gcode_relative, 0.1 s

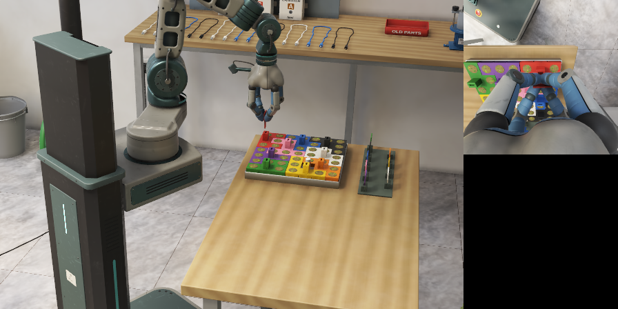R 423 -62 911, 0 0 -100, 98 -19 0, 4, tips 0 -10 157, 11 0 157, 0 12 156, -12 0 156. Base. Camera -1010 -1463 1740, 61 66 -43, 73 -68 1

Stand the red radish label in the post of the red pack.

G91 G1 X-0.1 Y-0.4 Z-0.1 A0.0 B0.0 C0.0 S0.0
M100 (index) 0.1 0.0 -0.9
